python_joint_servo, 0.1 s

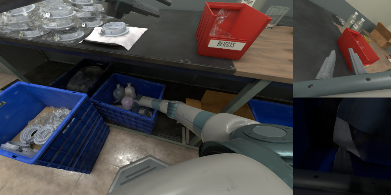R joints 43 13 -67 47 -138 85 -13, 586 -238 202, -20 -28 -94, 75 -66 3, 0. L joints 109 18 -77 110 -100 35 81, 513 -231 1037, 21 -93 -31, -64 -37 67, 40. Torso joints 385. Camera 127 -29 1105, 60 -24 -77, -37 -93 0
right.servo_j([0.755, 0.234, -1.162, 0.825, -2.408, 1.492, -0.235])
right.gripper.move(0.000)
left.servo_j([1.908, 0.305, -1.345, 1.917, -1.753, 0.603, 1.408])
left.gripper.move(0.040)
torso.move(0.385)

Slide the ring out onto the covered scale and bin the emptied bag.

right.servo_j([0.753, 0.232, -1.169, 0.827, -2.426, 1.475, -0.217])
right.gripper.move(0.004)
